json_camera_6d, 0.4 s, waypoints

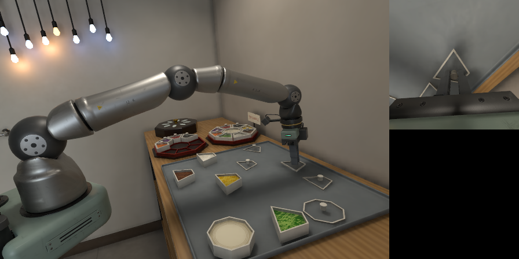R 349 106 772, 19 96 21, 56 -28 78, 14. Camera 1208, -12 -96 -26
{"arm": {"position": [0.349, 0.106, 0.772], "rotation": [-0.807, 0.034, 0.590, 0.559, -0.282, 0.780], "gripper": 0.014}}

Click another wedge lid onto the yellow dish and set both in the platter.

{"arm": {"position": [0.310, 0.075, 0.753], "rotation": [-0.807, 0.034, 0.590, 0.559, -0.282, 0.780], "gripper": 0.000}}
